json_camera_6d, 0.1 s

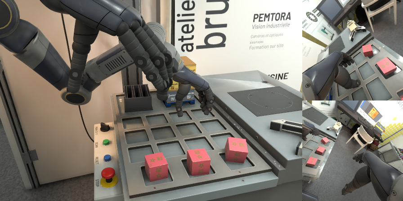R -45 -21 309, 2 90 44, 100 0 -5, 96, tips 15 -12 123, 21 106 124, 4 106 125, -13 107 122, -28 104 102. L 120 30 666, 3 89 45, -99 10 -13, 59, tips 15 -10 125, 21 -84 125, 4 -84 125, -12 -84 122, -28 -86 109. Base. Camera 1157, -2 -90 -44
{"right": {"position": [-0.045, -0.021, 0.309], "rotation": [0.042, -0.443, 0.896, 0.999, -0.001, -0.047], "gripper": 0.096, "thumb": [0.015, -0.012, 0.123], "index": [0.021, 0.106, 0.124], "middle": [0.004, 0.106, 0.125], "ring": [-0.013, 0.107, 0.122], "little": [-0.028, 0.104, 0.102]}, "left": {"position": [0.120, 0.030, 0.666], "rotation": [0.160, 0.438, -0.885, -0.987, 0.096, -0.130], "gripper": 0.059, "thumb": [0.015, -0.010, 0.125], "index": [0.021, -0.084, 0.125], "middle": [0.004, -0.084, 0.125], "ring": [-0.012, -0.084, 0.122], "little": [-0.028, -0.086, 0.109]}, "base": [0.000, 0.000, 0.000]}

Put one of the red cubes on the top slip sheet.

{"right": {"position": [-0.045, -0.022, 0.309], "rotation": [0.042, -0.443, 0.895, 0.999, -0.001, -0.047], "gripper": 0.096, "thumb": [0.015, -0.012, 0.123], "index": [0.021, 0.106, 0.124], "middle": [0.004, 0.106, 0.125], "ring": [-0.013, 0.107, 0.122], "little": [-0.028, 0.104, 0.102]}, "left": {"position": [0.122, 0.068, 0.629], "rotation": [0.142, 0.439, -0.887, -0.989, 0.088, -0.115], "gripper": 0.055, "thumb": [0.015, -0.014, 0.125], "index": [0.021, -0.081, 0.125], "middle": [0.004, -0.081, 0.125], "ring": [-0.012, -0.085, 0.122], "little": [-0.028, -0.086, 0.109]}, "base": [0.000, 0.000, 0.000]}
